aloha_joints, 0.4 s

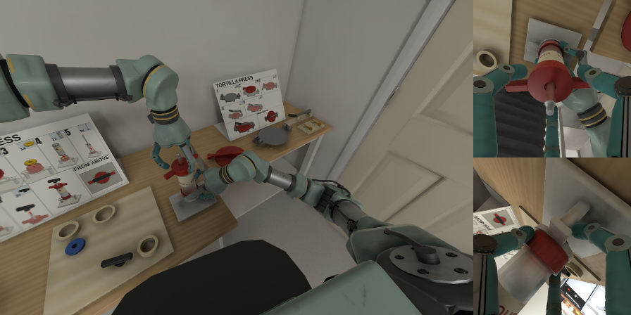R joints 40 33 -50 112 -138 68 33, 501 -11 53, 32 72 -62, -92 8 -39, 61, tips 0 -34 146, 31 18 147, -37 27 148. L joints 112 10 -108 87 -95 94 11, 503 1 208, 0 0 -100, 85 -53 0, 71, tips 0 43 146, 38 -22 147, -38 -22 147. Torso joints 344. Base. Camera 104 -29 575, 68 -25 -69, -35 -94 0
[1.960, 0.176, -1.881, 1.514, -1.661, 1.635, 0.194, 0.50, 0.000, 0.043, 0.146, 0.038, -0.022, 0.147, -0.038, -0.022, 0.147, 0.692, 0.574, -0.872, 1.959, -2.404, 1.179, 0.573, 0.43, 0.000, -0.034, 0.146, 0.031, 0.018, 0.147, -0.037, 0.027, 0.148, 0.344, 0.000, 0.000, 0.000]

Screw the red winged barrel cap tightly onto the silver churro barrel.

[1.943, 0.177, -1.886, 1.523, -1.670, 1.619, 0.214, 0.49, 0.000, 0.044, 0.146, 0.037, -0.022, 0.147, -0.038, -0.022, 0.147, 0.689, 0.577, -0.873, 1.964, -2.407, 1.179, 0.572, 0.33, 0.000, -0.018, 0.140, 0.031, 0.018, 0.147, -0.019, 0.011, 0.144, 0.344, 0.000, 0.000, 0.000]
